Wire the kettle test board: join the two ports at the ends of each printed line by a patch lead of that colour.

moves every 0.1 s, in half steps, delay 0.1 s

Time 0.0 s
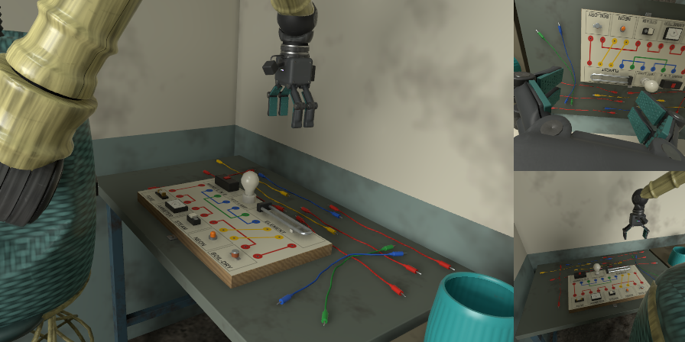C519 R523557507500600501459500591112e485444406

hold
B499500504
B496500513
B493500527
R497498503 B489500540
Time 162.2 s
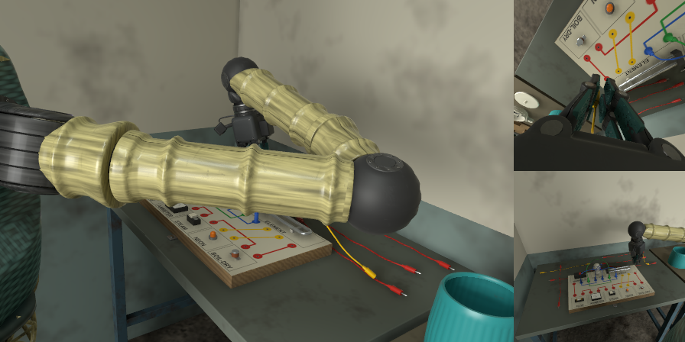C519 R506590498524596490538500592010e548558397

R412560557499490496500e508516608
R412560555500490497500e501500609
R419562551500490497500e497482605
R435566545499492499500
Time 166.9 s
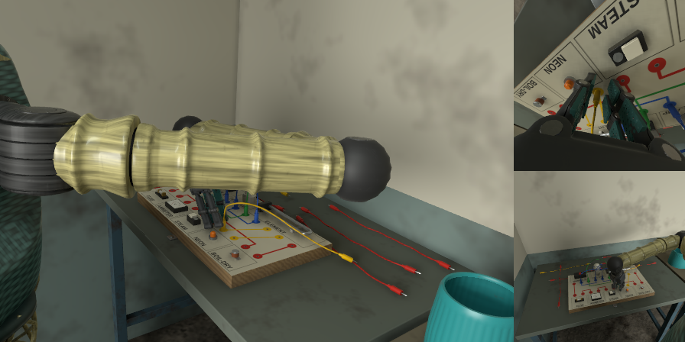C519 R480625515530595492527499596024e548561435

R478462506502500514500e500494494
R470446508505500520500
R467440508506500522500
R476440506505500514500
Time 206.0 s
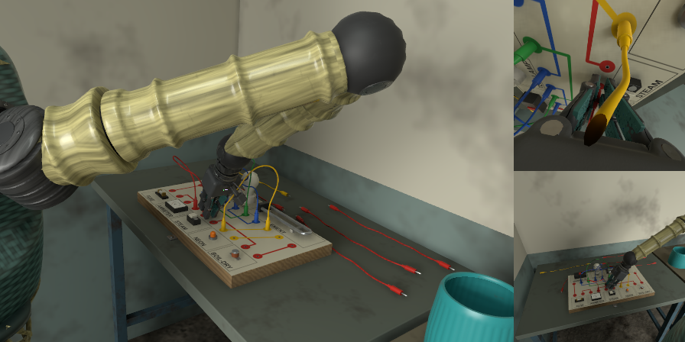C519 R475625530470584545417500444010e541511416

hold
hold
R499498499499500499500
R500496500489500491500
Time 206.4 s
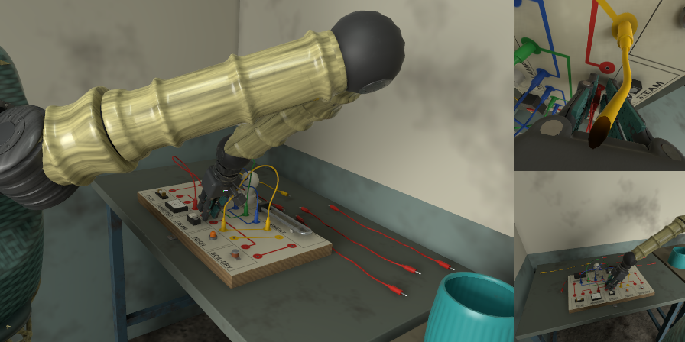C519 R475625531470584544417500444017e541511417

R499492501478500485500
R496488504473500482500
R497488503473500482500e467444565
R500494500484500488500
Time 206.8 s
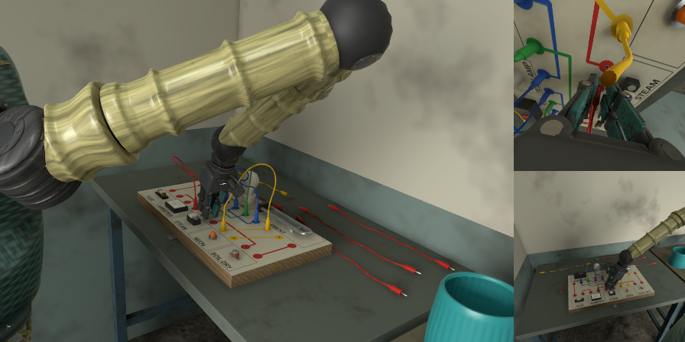C519 R475624531478592533417500444017e536501427

hold
R500500500
hold
R497498500500500500483
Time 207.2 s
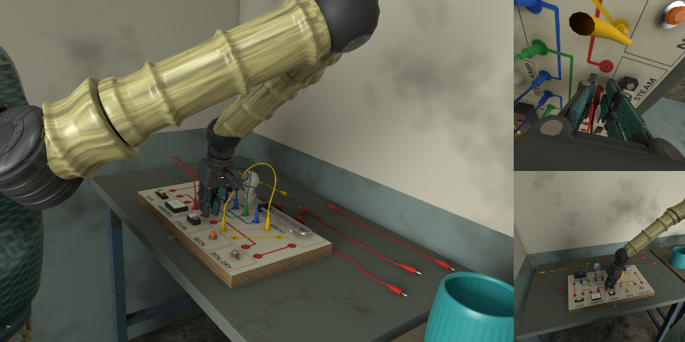C519 R475623531483595526417500444017e533498432

hold
hold
R500500500
hold
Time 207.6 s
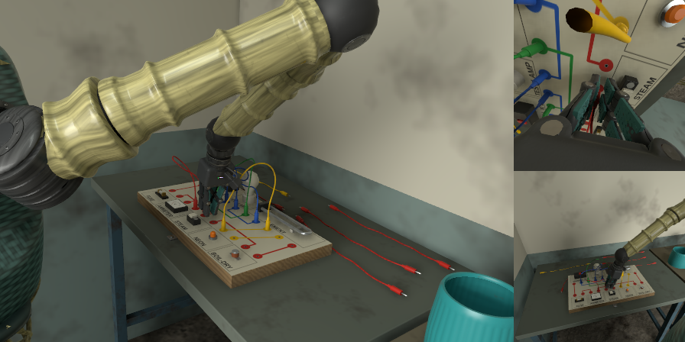C519 R474623531483595526417500444010e533497432

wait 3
R500502500
hold
hold
R500508500
R500514500497500497500
R500516500
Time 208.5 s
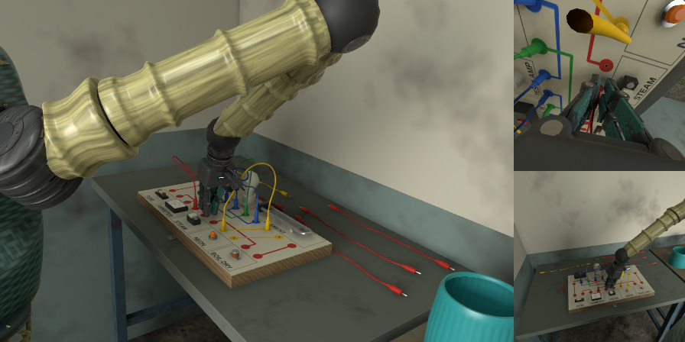C519 R474623531482595527417500444010e533498432

R501518501496502498500
R501524501
R501526501495500497500
hold
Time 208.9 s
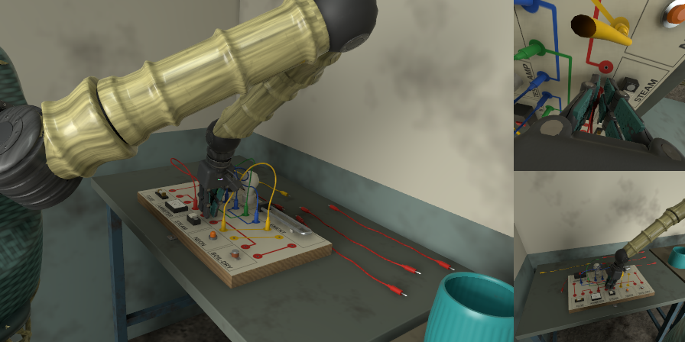C519 R475625531483595526417500444011e533498433

hold
R501512501497500500500
R501506501
R500504500500502500500
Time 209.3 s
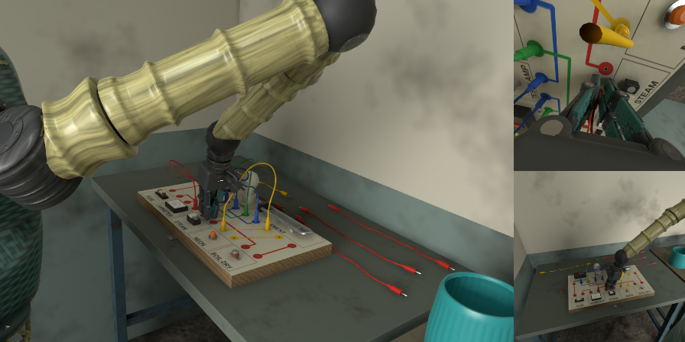C519 R475626531483595526417500444010e533498434

R500500500500502500513
hold
R501500501499500499500
hold
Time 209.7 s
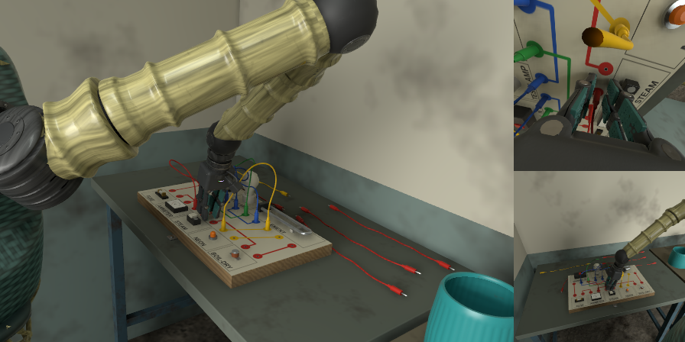C519 R475626531482595526417500444024e533498433

R499498501
hold
hold
hold
R503478492495500497500e496490490
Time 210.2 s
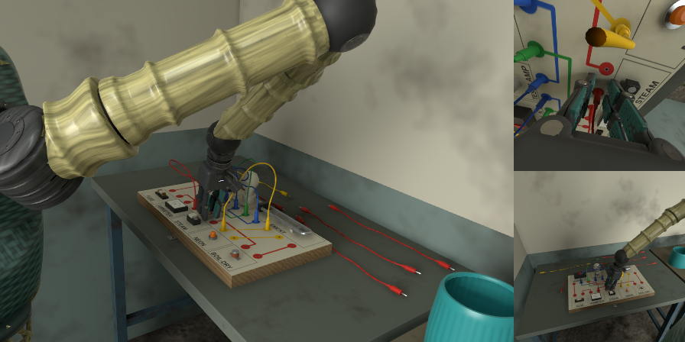C519 R475626531483595526417500444024e533498434

R508456485488500492500e490474482
R513436478482500486500e480456483
R514428477478500485500e474448486
R514428480480500486500
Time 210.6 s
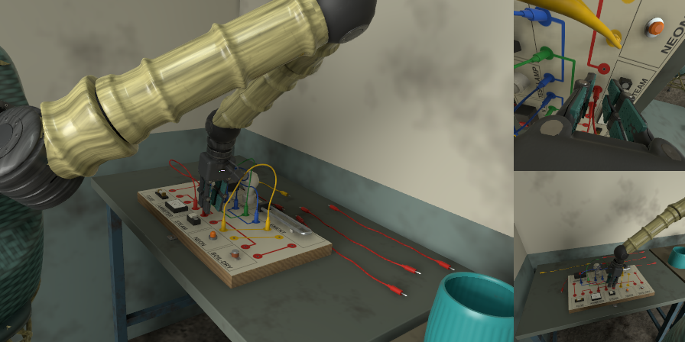C519 R477618528488598519417500444024e531493431

R512440481482500489500
R508464488488498492500
hold
R501500501499500499500
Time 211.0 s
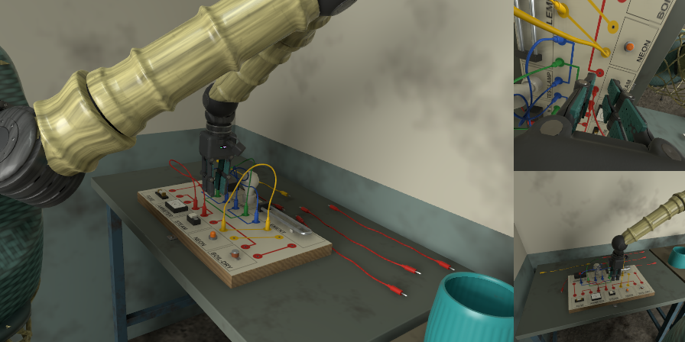C519 R479605524496600507417500444024e526484429

hold
R499496499
R502484496495500497500
R506468492492500494500
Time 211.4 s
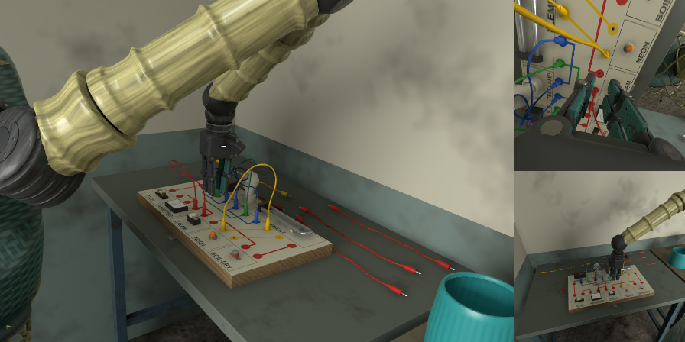C519 R479605524496600506417500444024e525483429

R509454489488500492500e485476492
R512446486486500491500e481472493
R512448489486500491500e479470497
R510454493488500492500e480474502
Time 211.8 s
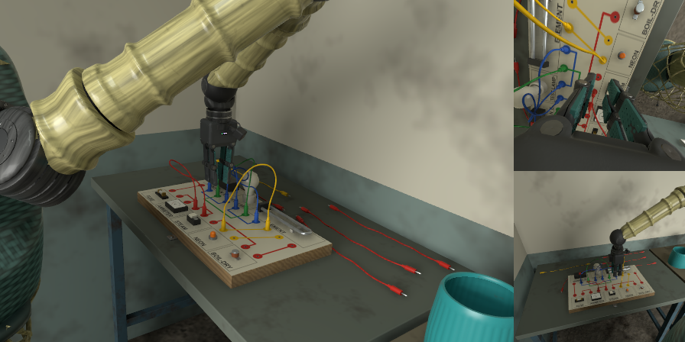C519 R481596521501600498417500444024e522478427

R506472497492500494500e487486504
Re494494503
hold
hold
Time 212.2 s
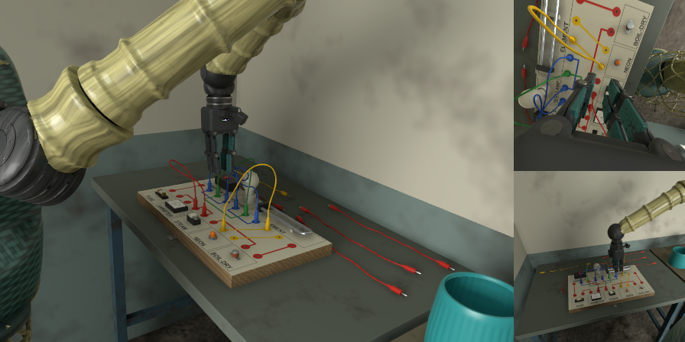C519 R483590520505600493417500444024e519475427

R507476507495500497500
R517450519492500494503
R526436544489500491500
R532442565486500491505e469480558
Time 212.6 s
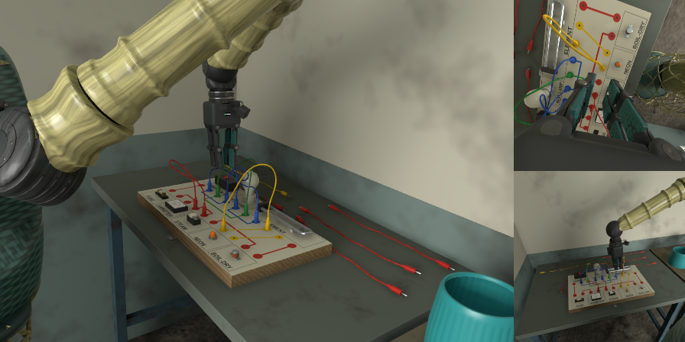C519 R485585522507599489417500444026e517472428

R539462586482498489500e464488594
R544484597478498485505e454494622
R545498604476500482500e446504640
R542504604474500480506e441516644
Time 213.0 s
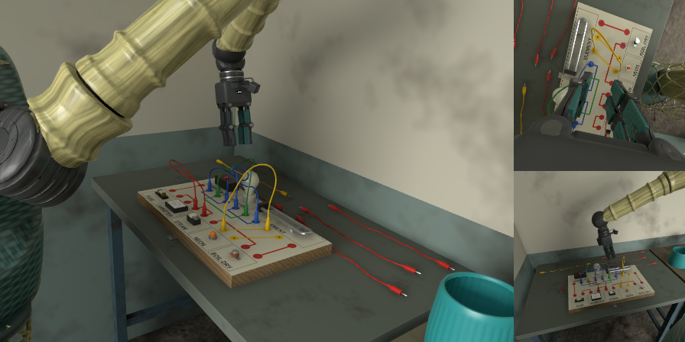C519 R493576539515596477418500443037e509469447

R544508603473498479500e438528644
R547512600473498479504e437542645
R547524600470498476500e432558646
R544538594466498474500e430578649
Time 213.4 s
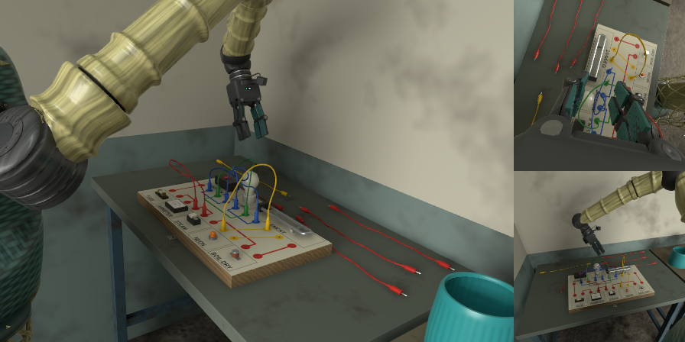C519 R503577561528587458418499443047e497475477

R537562580463498471500e427600649
R530580567461498468500e426618639
R523596549459498467500e429632625
R518606532459498469503e422636613
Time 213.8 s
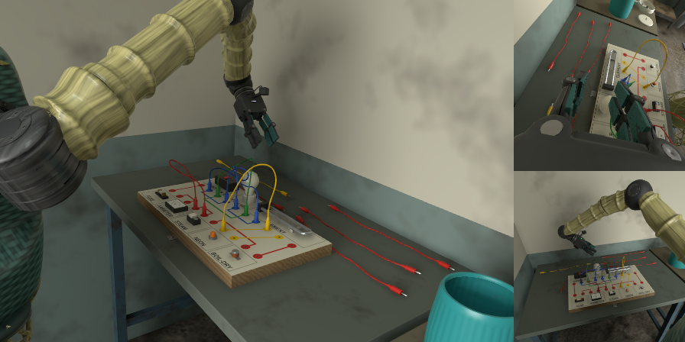C519 R511589578542566437418499443047e483495508

R520610514463498471500e410626597
R523606498469498474500e408616580
R534588472478496482500e444576545
R544570450489496491500e489534512
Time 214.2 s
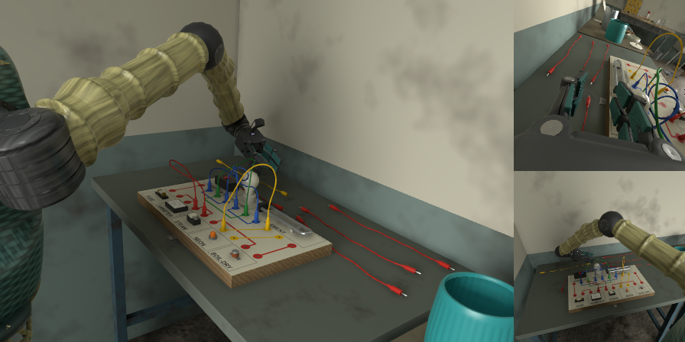C519 R516611582552537423417500444050e465523529

R544548444
R532534455
R514518477
R503506492
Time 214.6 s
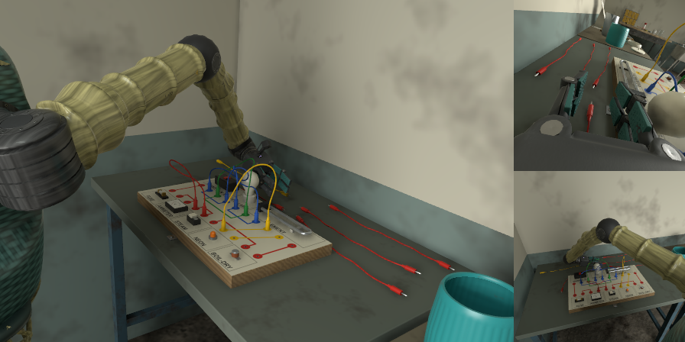C519 R524623572555531422418500442050e466527530

hold
R500500500
hold
hold
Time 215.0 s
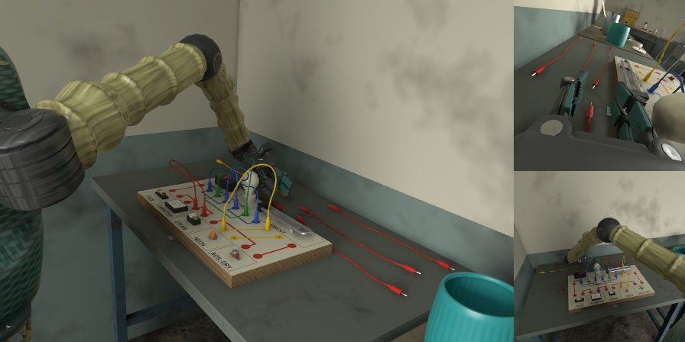C519 R524624571555531422418500442050e466527530

hold
R498512504500500500486
R495526510500498500475
R495538512500496500500
R497540511
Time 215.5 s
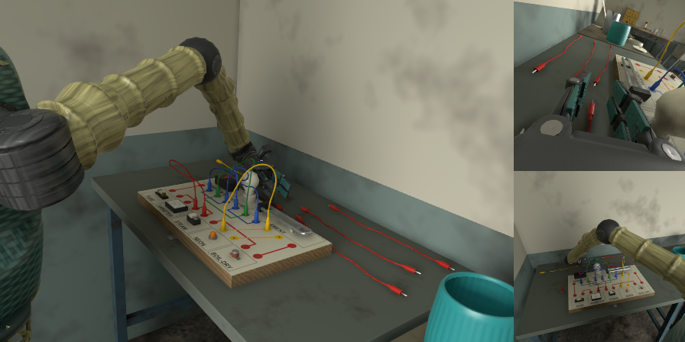C519 R524626572555531423419500442029e466529530

R497534505501498501500
R499526501
R499512499
hold
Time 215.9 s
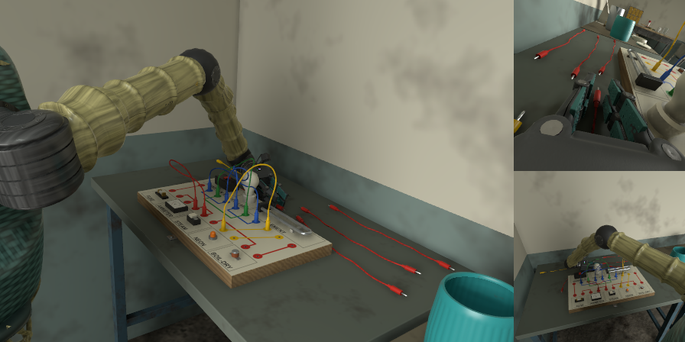C519 R524633574556532424419500441025e465535532

hold
hold
hold
R499506499500500500490
R499506499500500500490
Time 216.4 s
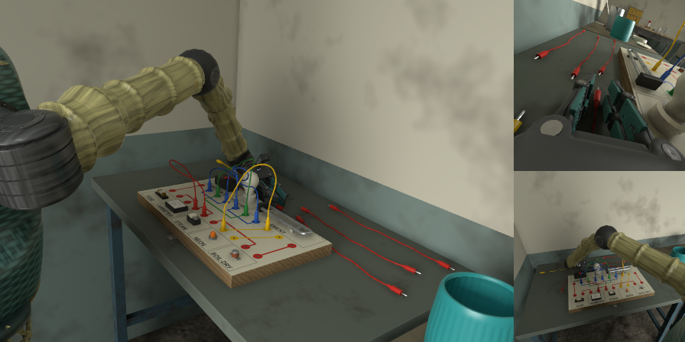C519 R523633574556532424420500441025e465536532

R500506500501500501477
hold
hold
hold
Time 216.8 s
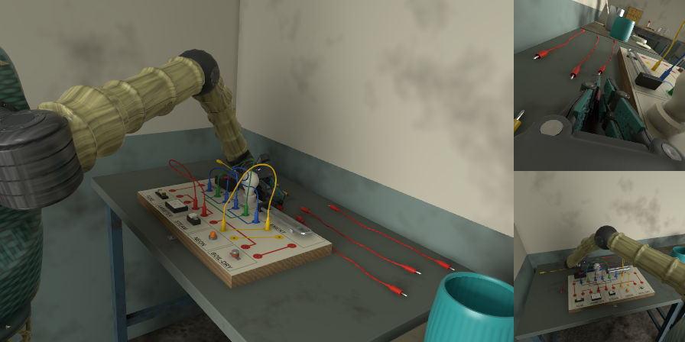C519 R523633574556532424419500441010e465536532

R494500508
R482486524
R466468543e481502509
R453450561e471506513
R447440569501500501500e464506514
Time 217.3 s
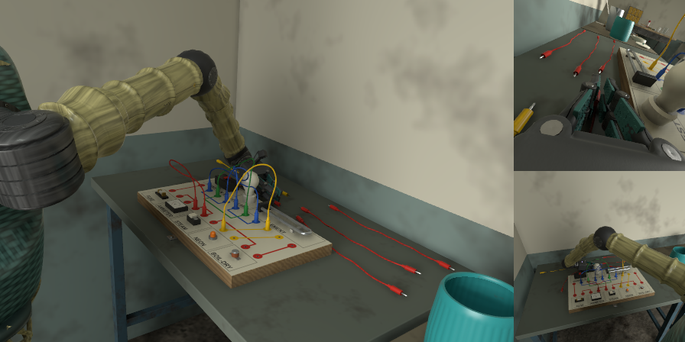C519 R520630579556532424420500441010e463536533

R443436575505500503500e461500511
R441430575515500511500e471478504
R437424570526498520500
R438420566534498526500
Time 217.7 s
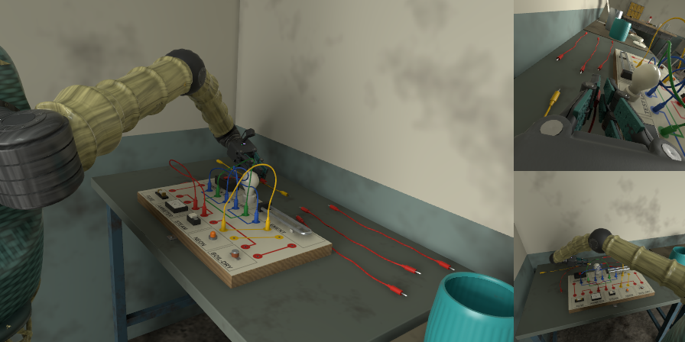C519 R508617595555539426420500441010e456535535

R438420566538498528500
R438422566538498530500
R438422566538498530500
R437420567538498530500
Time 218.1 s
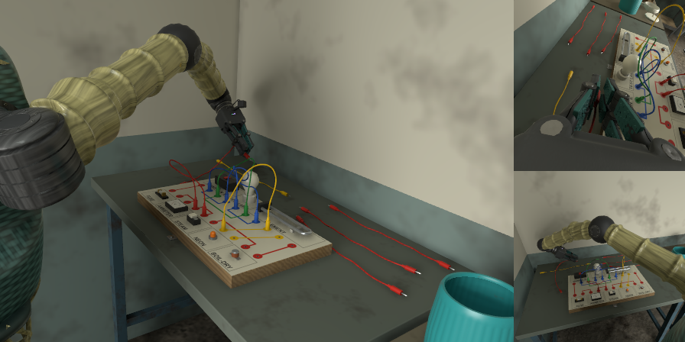C519 R494600609546566441421500439010e454520532

R438420569539498532500e514450480
R438420569539500532500e515456478
R440422568538500530500e514462480
R437420567538498530500
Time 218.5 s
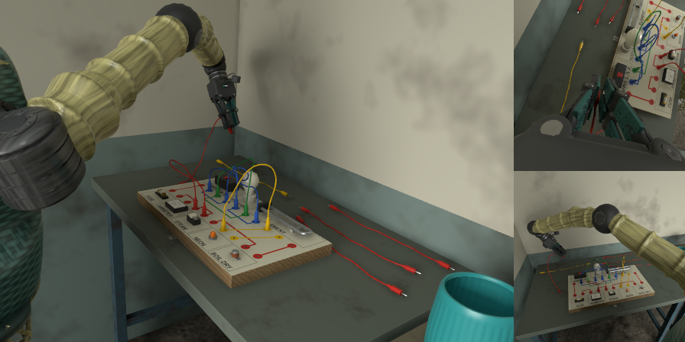C519 R481583624530588463422500438010e455509528

R435420569538498530500
R434420564541498533500
R429424556545498538500
R436448522542496535500
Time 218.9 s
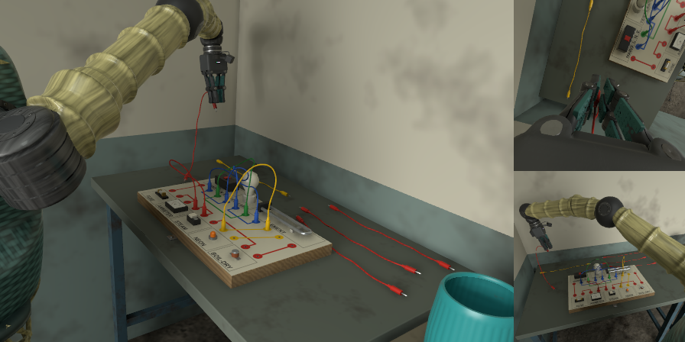C519 R467566639509599489423500437010e456502525

R455484476532496527500
R469516444523498522500
R482536423515498516500e583442415
R489554407508498509500e575454419
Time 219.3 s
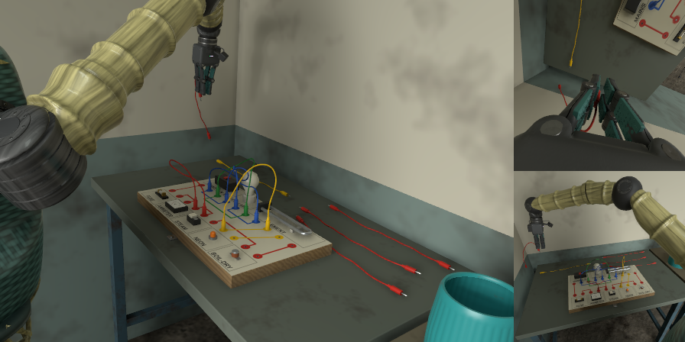C519 R457561637490599513424501435010e469487510

R494564398505498506500
R499566397503498506500
R499566397501498504500
R501568397501498504500
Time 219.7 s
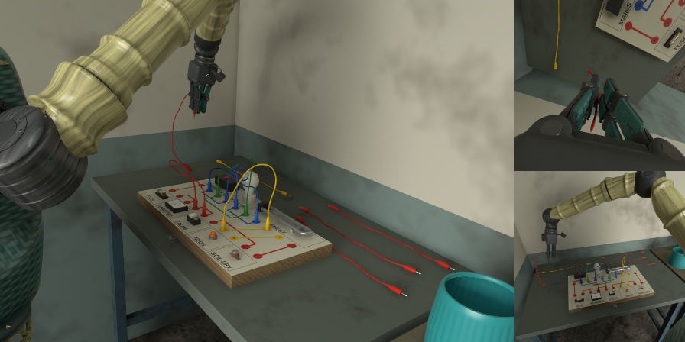C519 R455574617485597519425501434010e483478494

R500566398503496503500
R500566398503496503500
R498566399503498503500
R498564399501498504500e538494453
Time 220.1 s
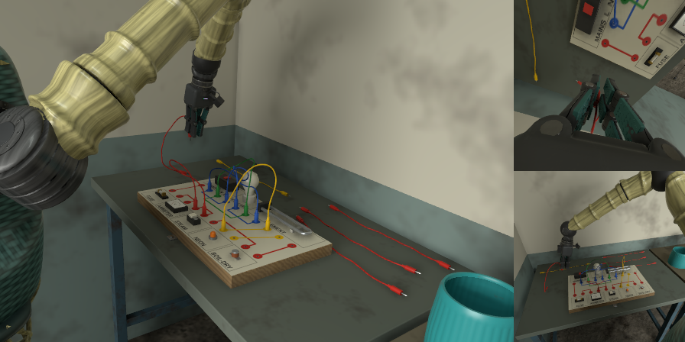C519 R455589595482596521426501432010e491473482

R498564399501498504500e536498457
R500566401504498504500
R498566411503498503500
R494566425500498503500
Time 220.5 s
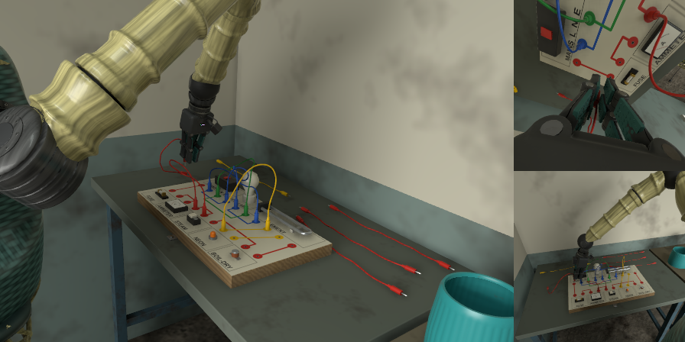C519 R455603573479595523427501432010e498472472

R491566454500498503500
R491560484
R492540500
hold
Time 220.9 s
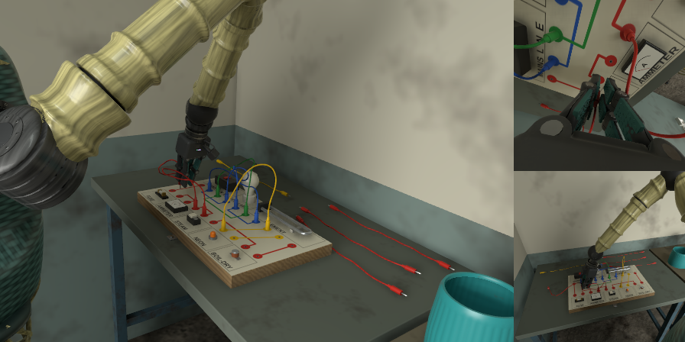C519 R453617563477594524428500431010e499474474

hold
hold
hold
hold
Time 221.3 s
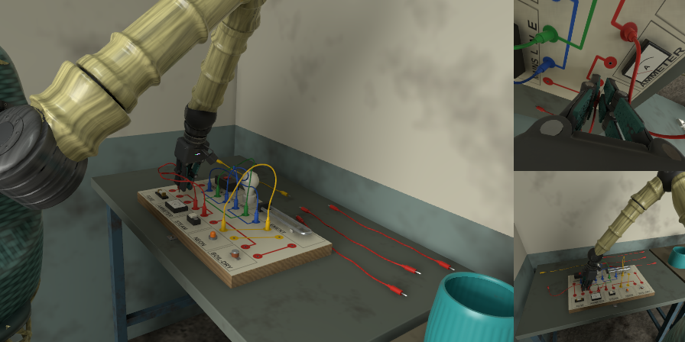C519 R453619563477594524428500431010e498475476

R500500500
hold
hold
R500504500
R499510501
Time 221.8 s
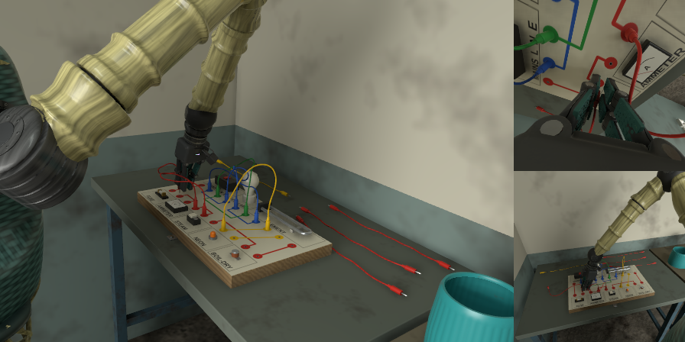C519 R453619563477594524428500431010e498475476

R499514501
R500514500
R500514500
R500512500
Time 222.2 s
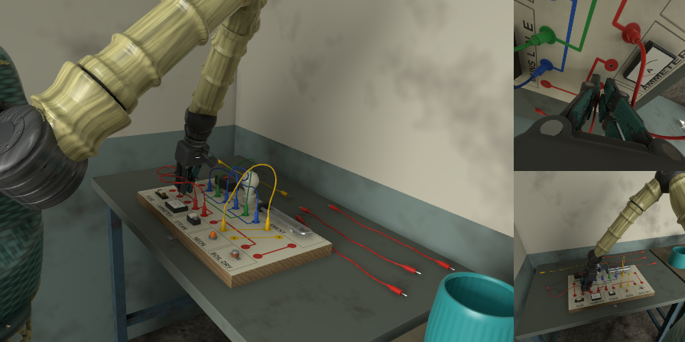C519 R453622563477594524428500431010e498476478

R500510500
hold
hold
hold
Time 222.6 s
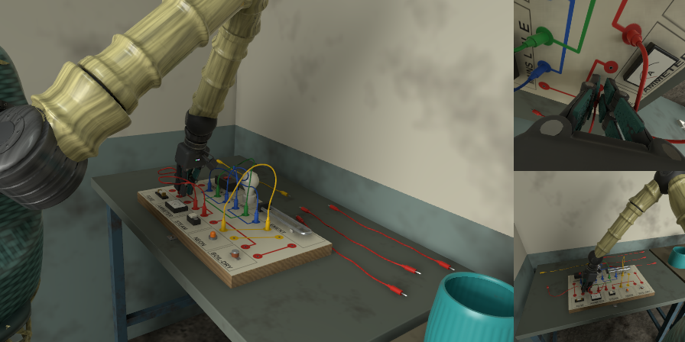C519 R453623563476594524428500431010e498477478

hold
hold
hold
hold
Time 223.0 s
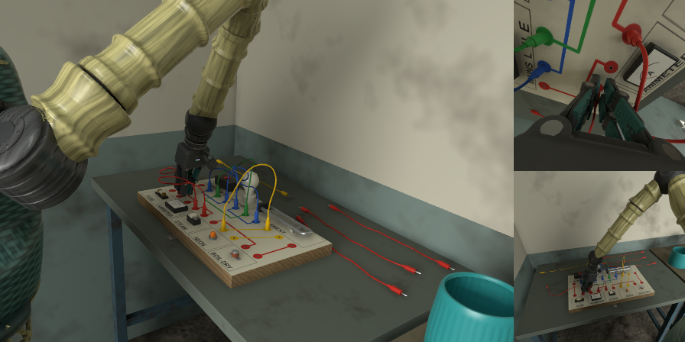C519 R453623563476594524428500431010e498477478

hold
R499510501
R499516501
R499518501497500497500
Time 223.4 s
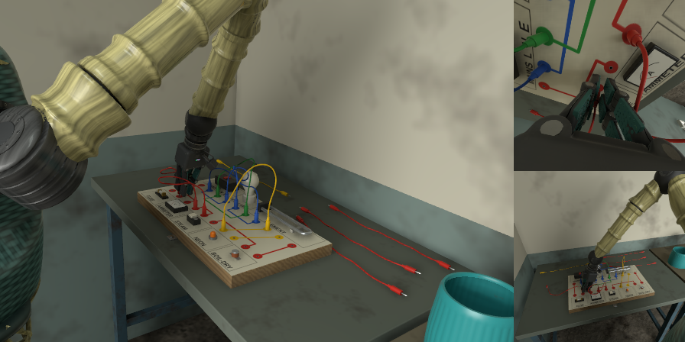C519 R453623563477594524428500431010e498477479

R499518501
R500524500496500496500
R500528500
hold
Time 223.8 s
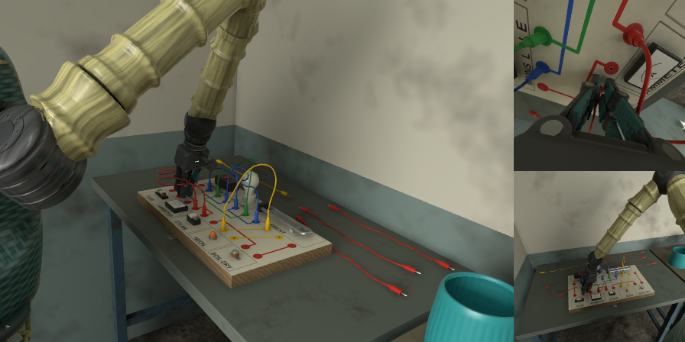C519 R453624563477594524428500431010e497477480

hold
R500512500497500497500
R500508500499500499500
R500504500500500500500
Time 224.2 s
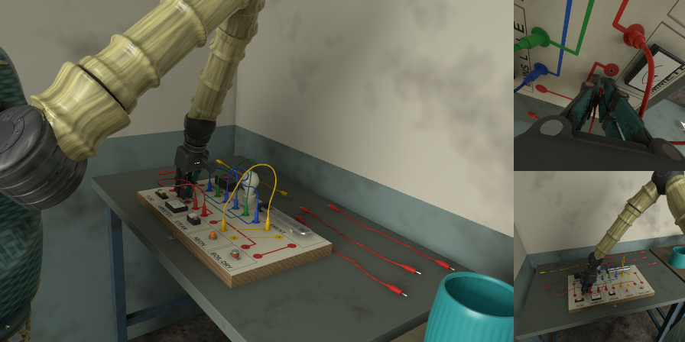C519 R453625563477594524428500431010e497478481

R500502500500500500514
R500500500
hold
R500500500
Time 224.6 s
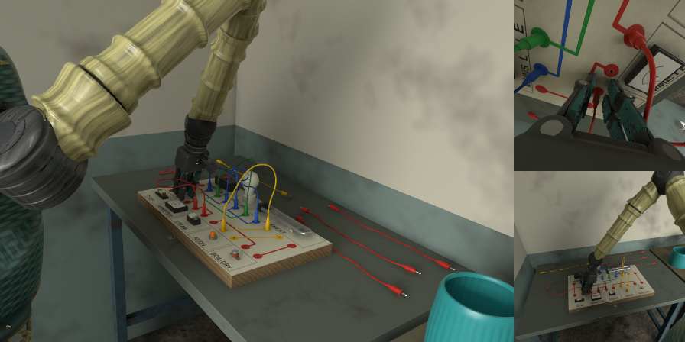C519 R453625563477594524428500431024e497478480

hold
hold
hold
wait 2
Re480488507
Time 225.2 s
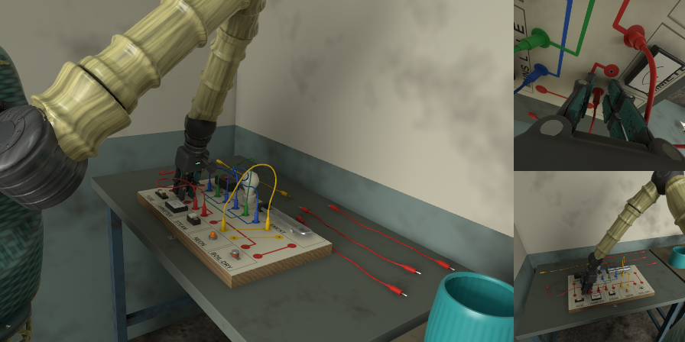C519 R453626563477594524428500431024e497478481

Re467480514
Re462478515
Re467482514
Re468484512
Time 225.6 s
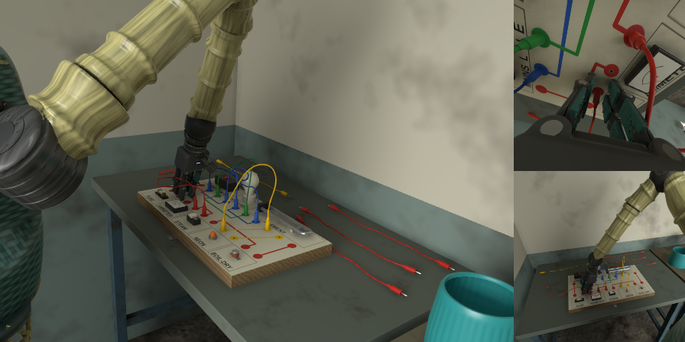C519 R453625563477594524428500431024e492474483

Re470484511
Re470486511
Re474490510
hold
